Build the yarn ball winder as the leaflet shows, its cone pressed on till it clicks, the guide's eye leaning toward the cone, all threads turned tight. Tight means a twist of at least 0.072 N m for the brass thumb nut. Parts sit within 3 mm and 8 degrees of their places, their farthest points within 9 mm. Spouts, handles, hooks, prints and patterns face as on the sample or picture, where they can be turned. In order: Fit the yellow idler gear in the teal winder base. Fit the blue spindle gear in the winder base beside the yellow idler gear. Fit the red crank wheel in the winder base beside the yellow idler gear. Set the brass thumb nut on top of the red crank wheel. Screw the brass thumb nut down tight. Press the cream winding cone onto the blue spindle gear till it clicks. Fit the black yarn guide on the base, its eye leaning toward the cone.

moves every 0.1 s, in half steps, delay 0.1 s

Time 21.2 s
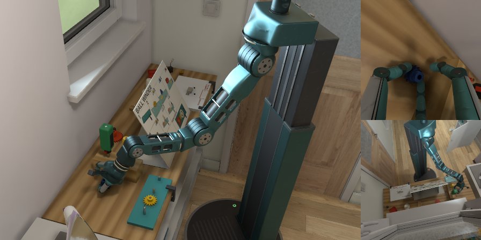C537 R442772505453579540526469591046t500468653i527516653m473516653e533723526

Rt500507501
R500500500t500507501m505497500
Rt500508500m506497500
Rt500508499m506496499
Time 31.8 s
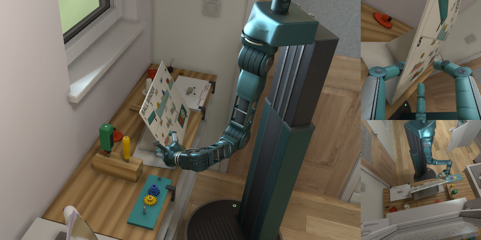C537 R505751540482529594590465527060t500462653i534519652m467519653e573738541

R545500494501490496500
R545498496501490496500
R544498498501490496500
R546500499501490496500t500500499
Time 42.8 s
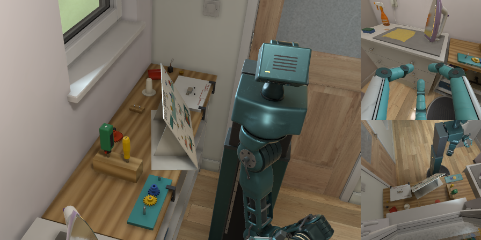C537 R559731392408539491509543590037t500473652i523514652m477513652e586768444

B499500490
B499500481
B500500471
R497502496 B500500462
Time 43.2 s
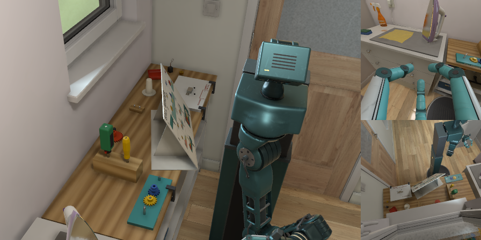C537 R555731393408539494512543589037t500473652i523514652m477513652e585768443

B501500454
B500500446
B500500440
R498500501 B500500434
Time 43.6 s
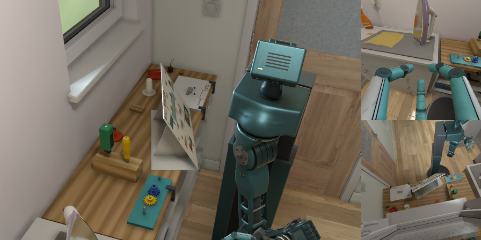C537 R543731397408539508525543587037t500473652i523514652m477513652e580768443

B500500429
B500500424
B500500421
R500500500500502500500 B500500419
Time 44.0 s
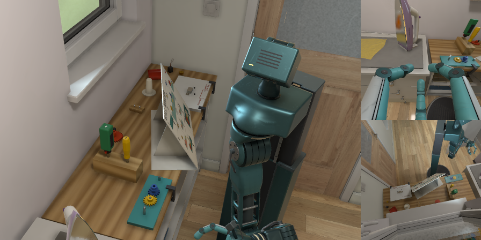C537 R526731406412539527543543579037t500473652i523514652m477513652e572768443

R500500500 B500500418
B500500418
B500500419
B500500421
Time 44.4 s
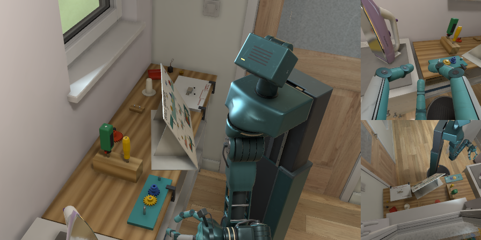C537 R510731421422539549562543565037t500473652i523514652m477513652e564768445

B500500424
B500500429
B500500434
B500500442
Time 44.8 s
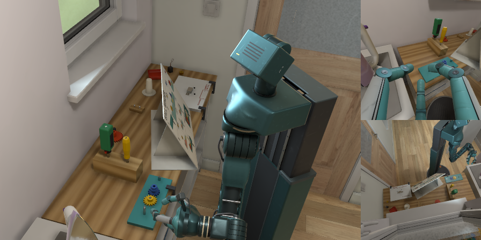C537 R499731438435539565575543550037t500473652i523514652m477513652e557768449

B500500448
B500500456
B501500464
R501500498500498500500 B501500473
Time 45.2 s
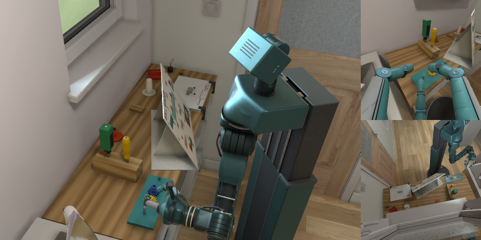C537 R494731450445539574582543538037t500473652i523514652m477513652e553768453

B500500482
B499500491
hold
hold
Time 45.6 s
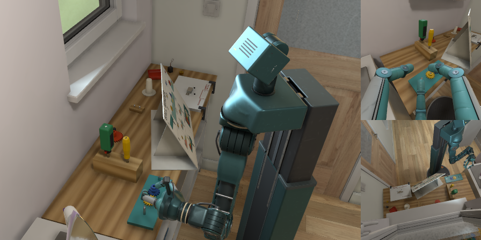C537 R493731453448539576583543535037t500473652i523514652m477513652e551768454

hold
R481500517499504497500
R463498534498510495500
R447496547496514492500
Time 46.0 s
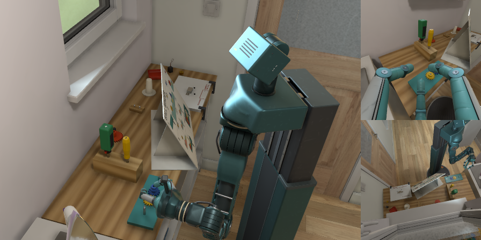C537 R491731456450540577584542533037t500473652i523514652m477513652e551768454

R441496558494514492500
R437496571490516492500
R435494581487518495500
R437490588484518497500
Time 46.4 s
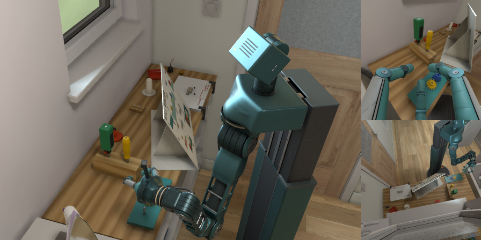C537 R478731469462547580590538520037t500473652i523514652m477513652e541766453

R442488592480516497500
R448486594479514499500
R453482596478514501500
R459476598477512505500
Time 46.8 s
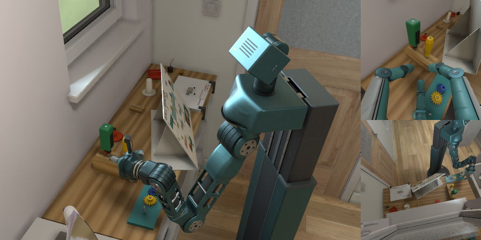C537 R466728489473559576592538503037t500473652i523514652m477513652e525762456

R465472600476512507500
R472468598476510507500
R480464599478508507500
R488462600481508506500
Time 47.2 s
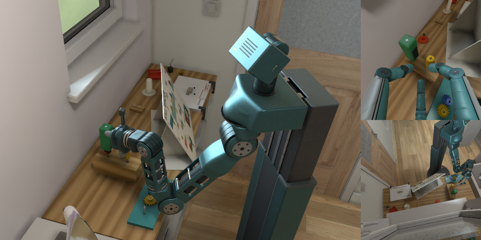C537 R459723510477571567590541488037t500473652i523514652m477513652e507754468

R494466602485508507500
R500474602489508507500
R506484604494508506500
R506502604495508507500
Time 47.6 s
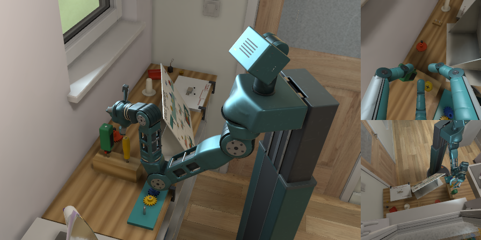C537 R458717529478576561588543479037t500473652i523514652m477513652e499745488

R503520601497508508500
R497540594500510506500
R487556585502510507500
R472566575500508506500
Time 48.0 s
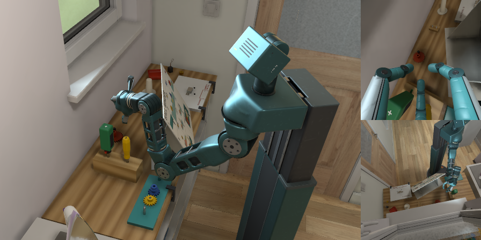C537 R458722554479577560584546471037t500473652i523514652m477513652e505746501

R458570566500506506500
R447572554500502506500
R444576546498498506500
R453584538493492508500
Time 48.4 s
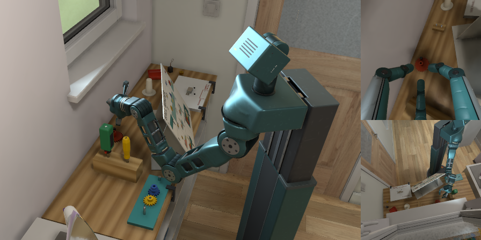C537 R449737567478577560581549467037t500473652i523514652m477513652e512751503

R467592533490488511500
R482592526486486516500
R495584521484486520500
R501562515488488517500
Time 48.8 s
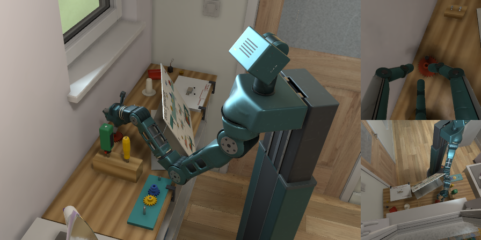C537 R443757574466580550579553468037t500473652i523514652m477513652e518754504

R501538509493492513500
R501516504
R500504500499498502500
hold
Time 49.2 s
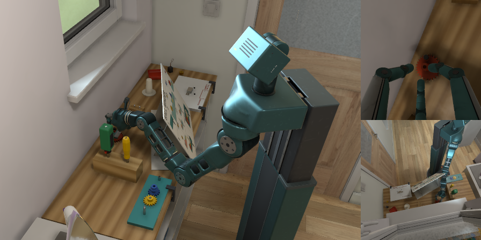C537 R443764576458579545576558470037t500473652i523514652m477513652e524757505

R500500500
hold
R500500500
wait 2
R498512506
R497524514
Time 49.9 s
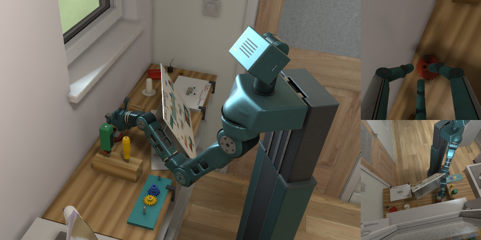C537 R443764576458579544576558470037t500473652i523514652m477513652e524757505

R492532516
R488530517
R487524512
R490516509
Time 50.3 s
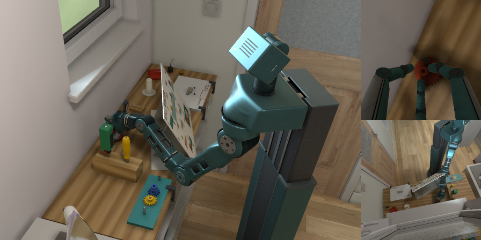C537 R441770579458579544576558470037t500473652i523514652m477513652e524757506

R496508505
hold
hold
hold
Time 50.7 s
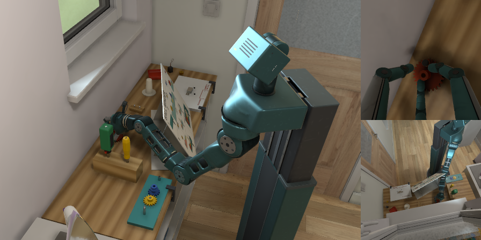C537 R440772581458579544576558470037t500473652i523514652m477513652e523756506

Ri496498501m504498501
Ri495497500m505497500
Ri494497500m506497500
Ri493496498m507496498
Ri493496498m507496498
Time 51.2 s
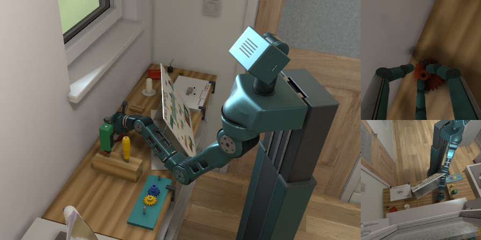C537 R440772581458579544576558470030t500473652i519511653m481511653e523756506

Ri493496497m507496497
hold
hold
Ri493496498
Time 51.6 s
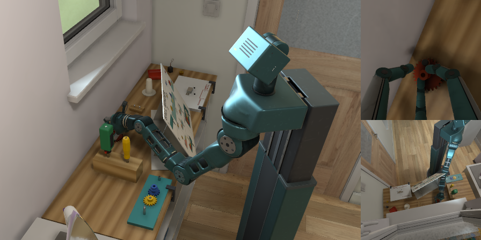C537 R440772581458579544576558470028t500473652i518510652m483510652e523756506

hold
hold
R499480496501498498500
R499460491504498495500
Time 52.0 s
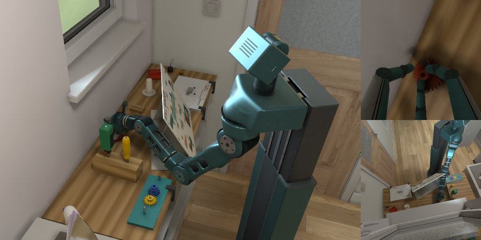C537 R440772580458579544576557470028t500473652i517510653m483510652e523756506

R503440480511502487500
R509428469518504479500
R518414462521506478500
R525408460521508478500
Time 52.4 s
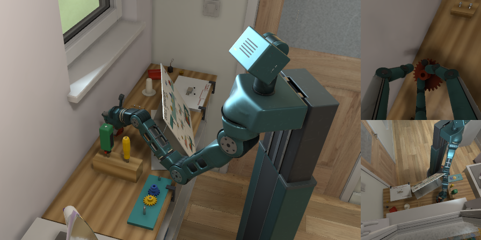C537 R441758576467578553582551474028t500473652i517510653m483510652e520755505

R530408457516508480500
R533412454510504482500
R532416446508494484500
R530422439503486484500
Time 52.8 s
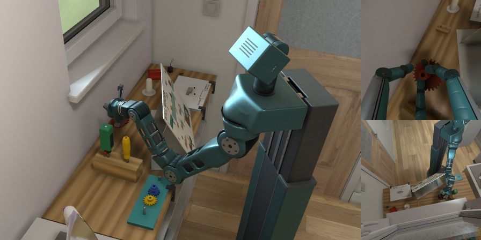C537 R448741568479576562587544476028t500473652i517510653m482510652e513752503

R525432435500476487500
R519444435498468489500
R515460440495466490500
R510472448494468492500
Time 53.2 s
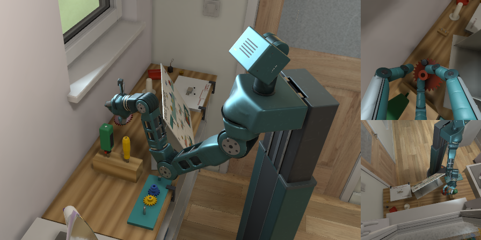C537 R453726554476577559593536491028t500473652i517510653m482510652e508748504

R505486461496476494500
R502492475497484497500
R500498487496492499500
hold
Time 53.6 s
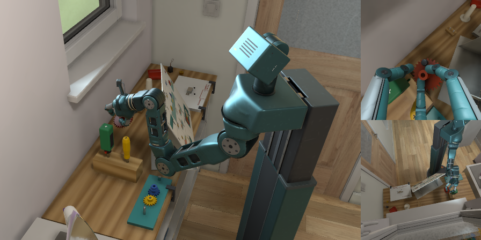C537 R454722545469580552594532508028t500473652i517510653m482510652e506745506

R500500500
hold
R500498500
R500492500e498492499
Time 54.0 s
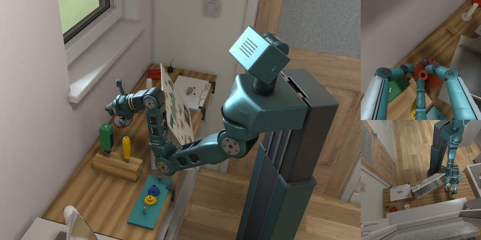C537 R454722545469580551594532508028t500473652i517510653m482510652e506745506

R500482500e498482499
R500468500e498468499
R501456498e497458501
R501448498e493450502
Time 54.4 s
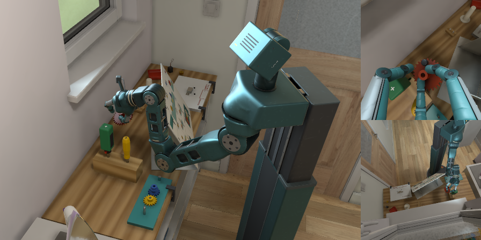C537 R454717545469580551594532508028t500473652i517510653m482510652e505741506

R500452500e495454502
R500460500e498458499
R500462500e500460500
R500462500e501462498
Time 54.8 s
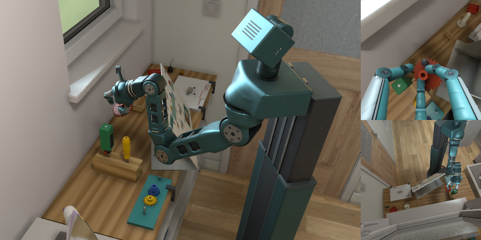C537 R454707545469580551594532508028t500473652i517510653m482510652e504731507

R500460500e501460498
R501460498e501460498
R501458498e500460500
R500460500e500460500
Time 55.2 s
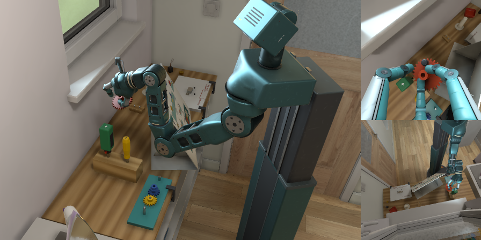C537 R454698544469580551594532508028t500473652i517510653m482510652e505722507

R500460500e500460500
R502460501e500460500
R502460501e500460500
R500460500e500460500
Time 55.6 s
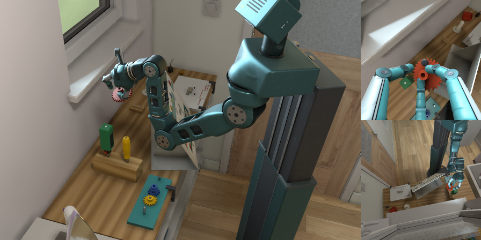C537 R454689545469580551594532508028t500473652i517510653m482510652e505713507

R500466500e503464497
R500476500e508474494
hold
hold
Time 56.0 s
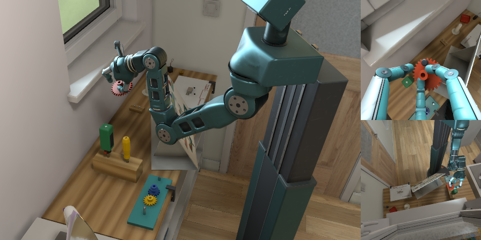C537 R454683545469580551594532508028t500473652i517510653m482510652e505706506

hold
hold
hold
R502508488498494499500
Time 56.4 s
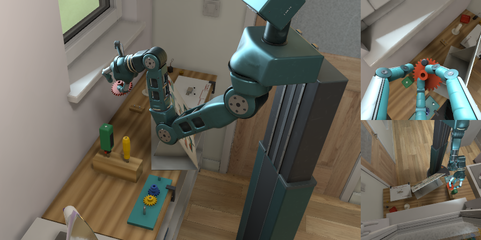C537 R454683545469580551594532508028t500473652i517510653m482510652e506706506

R505520474496486501500
R510534461493478502500
R513544452491472501500
R515550444489468500500
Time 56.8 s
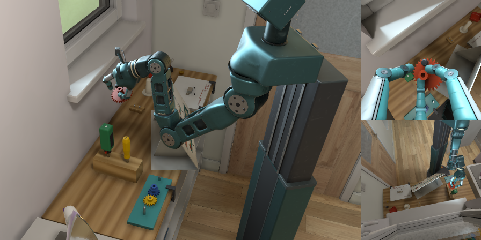C537 R455689538462582544593533518028t500473652i517510653m482510652e509709505

R517552440489466500500
R519554439489464500500
R521554440487464502500
R523554436487466502500
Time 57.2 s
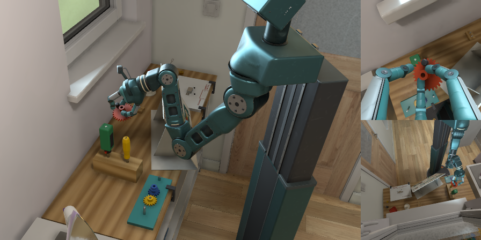C537 R459701525453584526585536539028t500473652i517510653m482510652e520718501

R523554434487466502500
R524556432487466502500
R525556430487466502500
R528558427487466502500
